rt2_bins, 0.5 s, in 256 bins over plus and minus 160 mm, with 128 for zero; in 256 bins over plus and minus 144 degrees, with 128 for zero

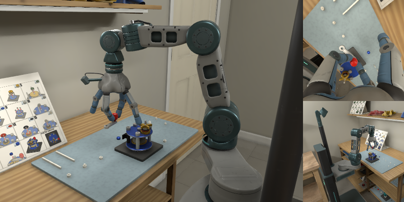R 509 -1 149, 1 0 -100, 15 -99 0, 17, tips 0 -17 156, 98 0 156, 0 19 157, -98 0 155. Base. Camera -105 641 507, 55 -77 -32, -81 -58 2

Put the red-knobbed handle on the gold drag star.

0 75 64 156 128 128 123 252 128 128 128 128 128 128 128 128 128 128 128 128 128 128 128
